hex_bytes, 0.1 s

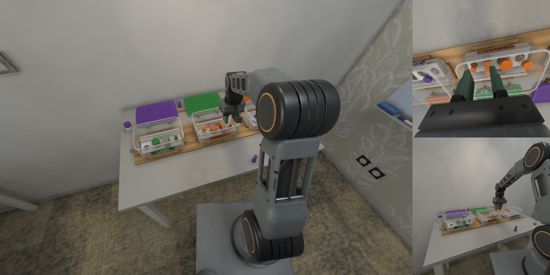R 109 505 504, 0 100 1, -96 0 -30, 33. Base. Head -2 52. Camera 642, 0 79 61, 100 0 0

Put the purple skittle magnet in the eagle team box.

910789863800800800A5B800800800800800
